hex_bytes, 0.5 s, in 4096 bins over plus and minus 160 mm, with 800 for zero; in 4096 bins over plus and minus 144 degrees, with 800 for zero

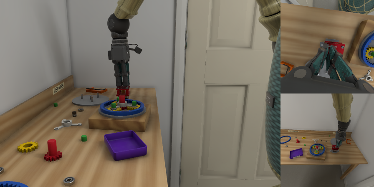R -73 202 971, 5 100 -1, -21 0 -98, 7. Camera 295, 0 25 97, 100 0 0

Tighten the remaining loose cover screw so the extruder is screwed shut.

7FA7DA7FE80D800729CE3
